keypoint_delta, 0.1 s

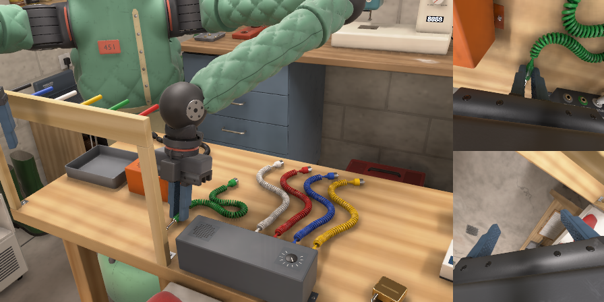R -411 276 574, 0 100 0, 97 0 22, 110. L -118 484 659, -12 97 -23, 88 -1 -48, 12. Camera 502, -3 47 88, 100 5 0

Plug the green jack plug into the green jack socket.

R500500500500500500500500500 L515477502488499506509499495
